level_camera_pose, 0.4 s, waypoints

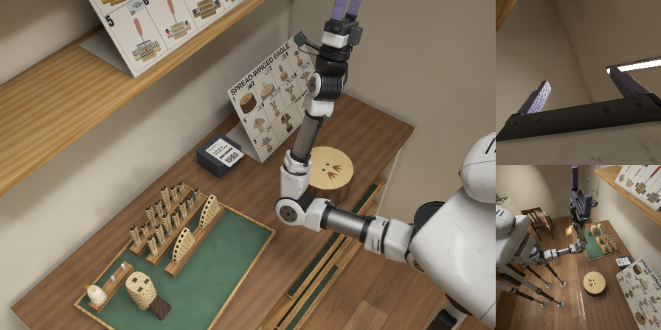R 216 568 947, 19 -90 39, -43 -43 -79, 110. Base. Camera 2209, -1 78 63, 100 1 0
R554642487519410539457457421110 B500500500

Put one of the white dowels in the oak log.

R530633462484401503468503405110
